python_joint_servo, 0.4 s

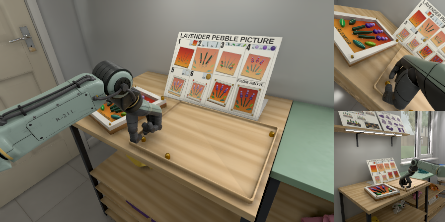R joints 22 -10 110 9 -70 -18, 459 -107 18, -12 1 -99, 99 -9 -12, 8, tips 22 37 129, 24 75 130, 8 52 89, -14 48 79. Torso joints 716. Base. Camera 50 -395 416, 77 37 -52, 40 -91 -6
arm.servo_j([0.392, -0.182, 1.913, 0.156, -1.229, -0.313])
arm.gripper.move(0.008)
arm.move_thumb(0.022, 0.037, 0.129)
arm.move_index(0.024, 0.075, 0.130)
arm.move_middle(0.008, 0.052, 0.089)
arm.move_ring(-0.014, 0.048, 0.079)
torso.move(0.716)
base.move(0.000, 0.000, 0.000)

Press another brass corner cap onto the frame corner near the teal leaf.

arm.servo_j([0.393, -0.183, 1.889, 0.159, -1.201, -0.319])
arm.move_ring(-0.014, 0.049, 0.079)
